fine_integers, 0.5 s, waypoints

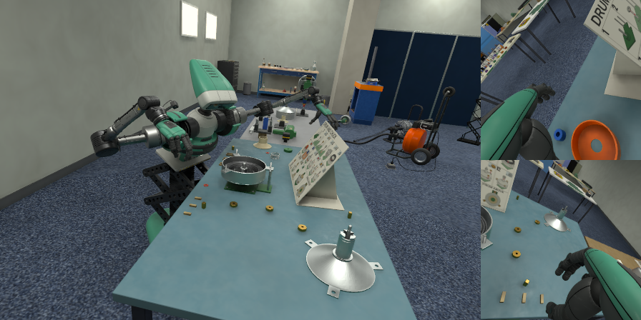R 402 -425 208, 16 9 -98, 99 0 16, 44, tips 15 17 125, 24 76 125, 6 77 125, -10 40 66, -21 39 60. L 607 494 199, 1 -1 -100, -98 18 -1, 96, tips 15 30 113, 21 -123 113, 4 -124 114, -13 -124 110, -29 -120 89. Base. Camera 1116 -1122 598, -51 78 -37, 82 57 8
40160,-42544,20802,21648,21904,2676,4414,1523,1725,12450,2380,7621,12531,590,7657,12530,-984,4034,6573,-2090,3931,5952,60672,49380,19944,20035,-24146,225,9600,1493,2997,11278,2096,-12334,11255,407,-12369,11374,-1257,-12442,11024,-2909,-12001,8908,0,0,0

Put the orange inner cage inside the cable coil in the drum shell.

40174,-42560,20783,21649,21904,2672,4388,1482,1694,12367,2440,7648,12514,587,7661,12526,-986,4032,6577,-2142,3940,5893,60587,49229,8896,20921,-23374,-81,9600,1490,2926,11228,2091,-12337,11251,408,-12419,11390,-1254,-12393,11043,-2892,-11992,8916,-1,-8,-1
